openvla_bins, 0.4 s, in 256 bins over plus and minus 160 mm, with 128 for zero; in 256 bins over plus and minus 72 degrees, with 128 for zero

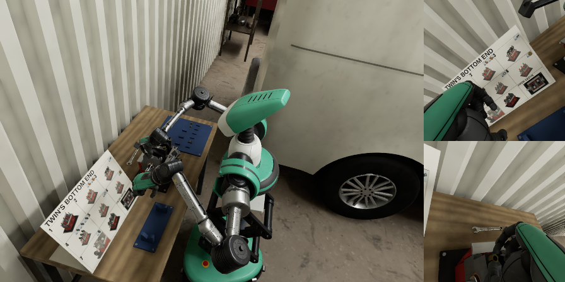R -333 70 1313, -14 75 64, -63 -57 53, 6, tips 17 31 106, 19 60 107, 6 44 63, -10 41 56, -22 42 51. L -258 204 1009, -14 76 63, 96 26 -10, 22, tips 15 -21 124, 15 -72 125, 6 -43 74, -10 -40 66, -21 -39 60. Base. Camera 1112, 14 -76 -63

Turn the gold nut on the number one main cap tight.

126 127 127 140 61 72 22 128 128 129 127 129 128 128 127 133 128 128 130 128 127 131 128 128 128 128 128 128 59 128 128 128 128 128 128 128 128 128 128 128 128 128 128 128 128 128 128
